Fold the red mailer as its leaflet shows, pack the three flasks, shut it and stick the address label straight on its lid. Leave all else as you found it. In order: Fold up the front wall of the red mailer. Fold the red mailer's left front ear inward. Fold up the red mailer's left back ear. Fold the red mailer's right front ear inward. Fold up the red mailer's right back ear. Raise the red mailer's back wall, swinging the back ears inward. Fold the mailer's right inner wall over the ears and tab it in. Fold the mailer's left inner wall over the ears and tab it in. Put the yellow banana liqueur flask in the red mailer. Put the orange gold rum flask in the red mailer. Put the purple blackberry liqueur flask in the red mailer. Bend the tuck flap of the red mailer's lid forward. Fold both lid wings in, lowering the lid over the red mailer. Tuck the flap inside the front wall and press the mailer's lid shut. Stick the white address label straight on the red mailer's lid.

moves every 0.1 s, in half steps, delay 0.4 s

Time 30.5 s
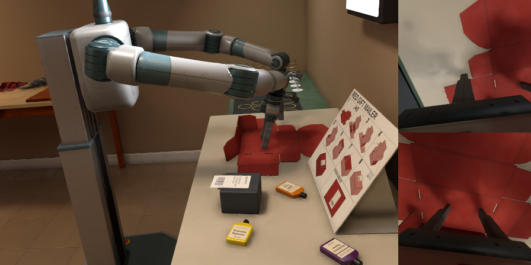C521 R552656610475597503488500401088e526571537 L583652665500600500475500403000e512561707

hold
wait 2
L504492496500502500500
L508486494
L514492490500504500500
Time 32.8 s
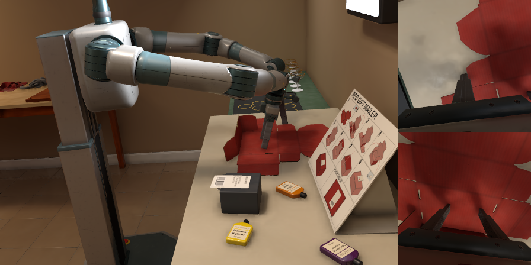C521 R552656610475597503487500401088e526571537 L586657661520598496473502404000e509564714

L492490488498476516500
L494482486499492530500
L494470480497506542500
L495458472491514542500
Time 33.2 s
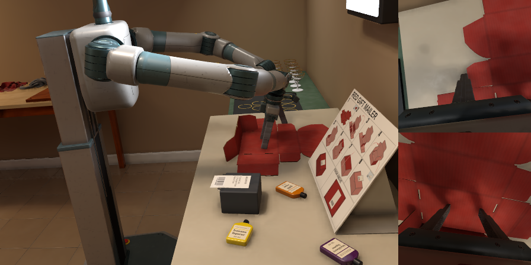C521 R552656610475597503487500401088e526571537 L585656661529596498489502401000e507564717

L495446460479518537500
L493442448471516527500e517490464
L490448432470512515500
L486462418476506507500
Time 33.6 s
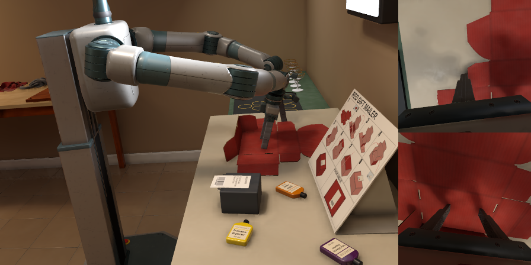C521 R552656610475597503488500401088e526571537 L584652660510600498490499400000e511562709

L484482408
L484502406
L484528412494500502500
L486550420492500502500
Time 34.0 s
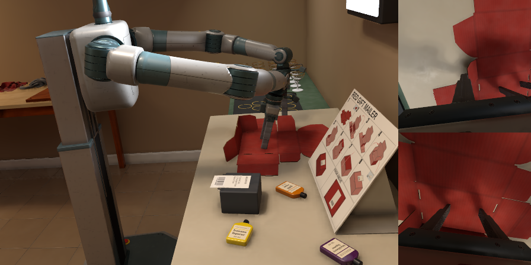C521 R552656610475597503487500401088e526571537 L583644650497599483484483403000e513561705

L491564442500500500500e507538450
L493564462508500498500e509528450
L496542482510500498500
L498518494
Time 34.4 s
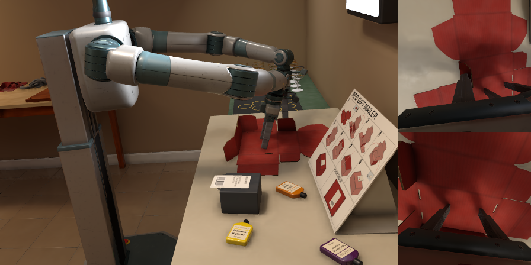C521 R552656610475597503487500401088e526571537 L581647636496598479484479404000e515564699

L498500500
L498494502
hold
L500492504
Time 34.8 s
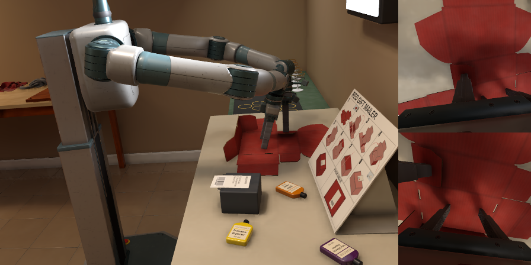C521 R552656610475597503487500401088e526571537 L580655631497598483484482403000e516567693

L502472516498500500500
L505448536
L512442568506500498500
L514450590516500498500
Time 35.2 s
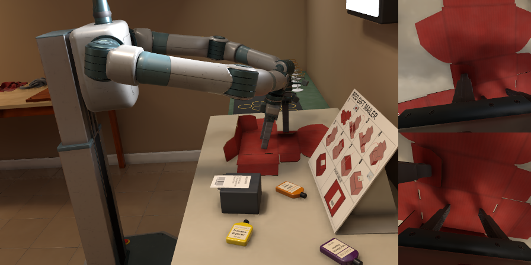C521 R552656610475597503487500401088e526571537 L580654632497598483484483403000e516567693

L510470574516500498500
L507484544
Le504490496
hold
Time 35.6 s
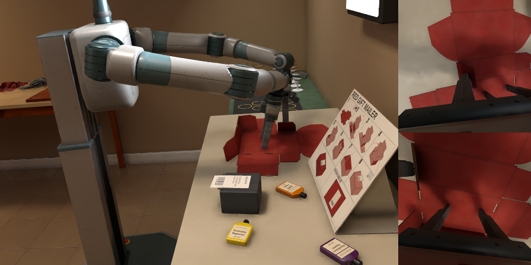C521 R552656610475597503487500401088e526571537 L582646641498599485483485402000e515562699

hold
hold
hold
hold
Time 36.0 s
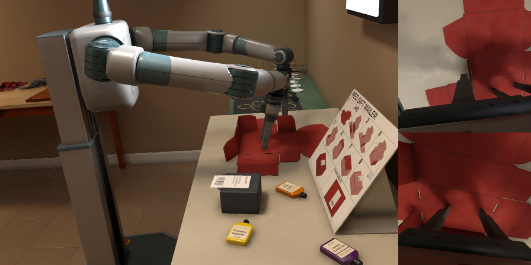C521 R552656610475597503487500401088e526571537 L582645646498599490483490402000e515560701

hold
L498500500
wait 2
R492494498 L476496515502500488500
R492472498 L455492529503498478500
R486440486 L435492532503498468500
R477406471502500496500e505444446 L426494514503498462500
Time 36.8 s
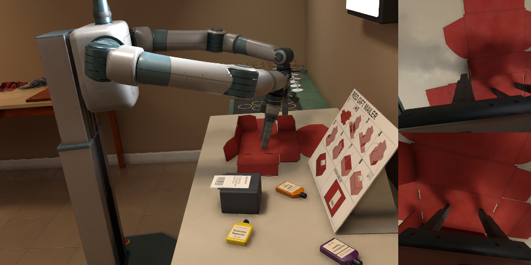C521 R552656610475597503487500401088e526571537 L582644646498599490484490402000e515559701

R467390449504502492460 L424502488503500460500
R459388437504502488460 L425514460503500458500
R444402431504504488460 L421524454501500464540
R426422432502504488460 L413534470501500476540
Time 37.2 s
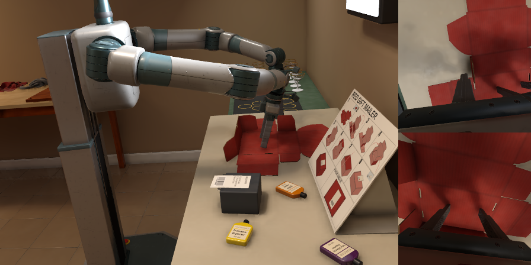C521 R551651609475597503488500401088e526567533 L576644650511599492484494402000e508557717

R404444434502504490460 L422538492500500486540
R387464443502502490488 L448538501500500494540
R375480455504502490500e470488425 L474538501500500498540e494524502
R371496471504502490500 L492536500500500500540e502518492
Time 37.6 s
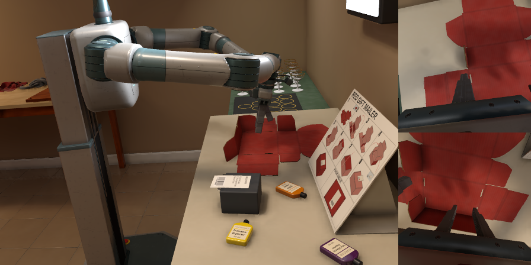C521 R544634599482598506486503401027e524556515 L564647645533594494483500401019e504560723

R378514485504502490500 L498534500500500502533
R396534494502502492500 L500528500
R424560502502502492500 L498520500
R458586505502504490500
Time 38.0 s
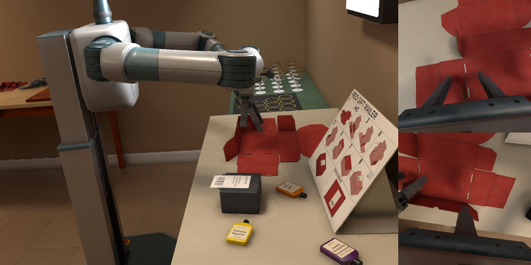C521 R526628591489599508485506401000e519553501 L555653645537593494483500401098e502565725

R484608506502504490500
R500618510504502490500e488578508
R514600486504502492500e478560485
R533564443e465522445
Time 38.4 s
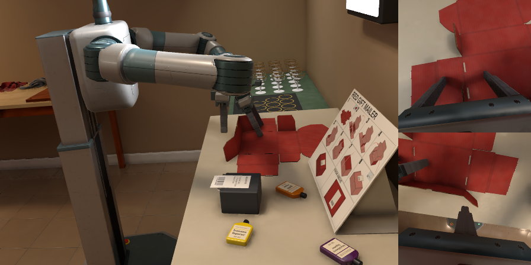C521 R510634590495599509484508402000e518560500 L555656645537593494483500401116e502566725

R556528419
R578508422
R595500454
R606498492
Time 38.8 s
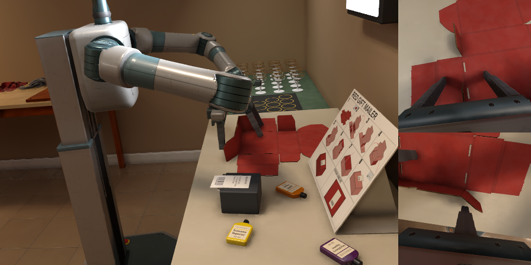C521 R511652589500599510483510402000e514570498 L555656645537593494483500401116e502566724

R603498530
R587498562e542494573
R560498585
R532498593
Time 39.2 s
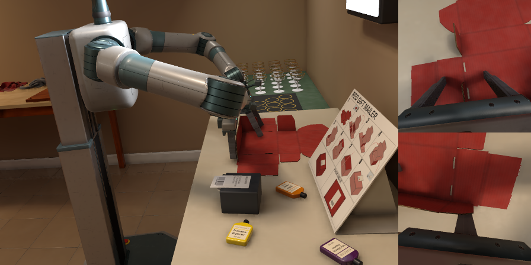C521 R523654578501599511483511402000e511567490 L555656645537593494483500401116e502566725

R502498590
R478498583
R469498563
R477500539
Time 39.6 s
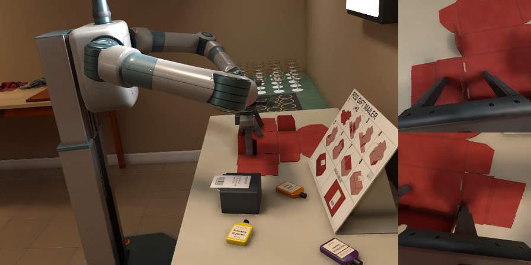C521 R537654588501599511483511402000e518567502 L556656645537593494483500401116e502565725

R490500514
hold
R502500498
hold
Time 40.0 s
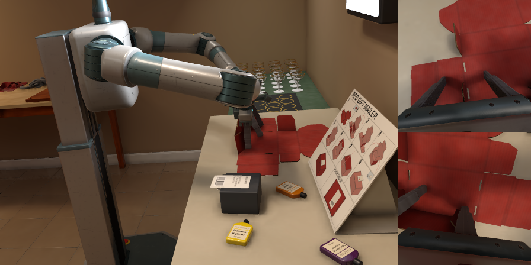C521 R534654601501599511483511402000e521569512 L556656645537593494483500401116e502566724

R510500480
R525500449e489488462
R526500417e478484434
R510498400e468484417
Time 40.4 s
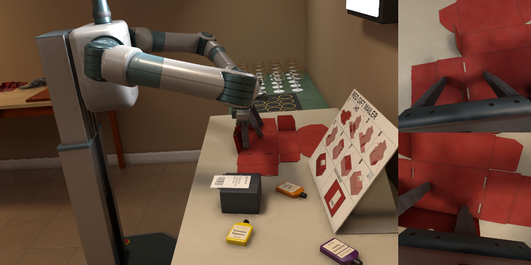C521 R534654601501599511483511402000e521569512 L556656645537593494483500401116e502566725

R510496396498498500500e466482417
R538488399494494500500
R570482402492490500500
R590478406490490502500
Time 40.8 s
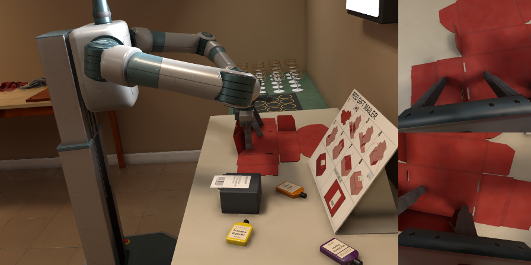C521 R537654593501599511483511402000e518567503 L556656645537593494483500401116e502566725

R596480412490488502500
R598486420490488500500
R598496434490490500500
R595508452490492500500e519496534
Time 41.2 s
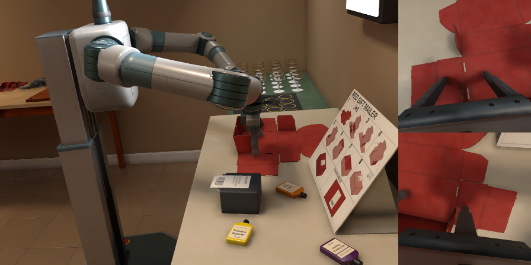C521 R544652576501600508486508401000e514563493 L556656645537593494483500401116e502566725

R575514470492494500500e519498536
R546510485
R520504496498498498500
R506500500
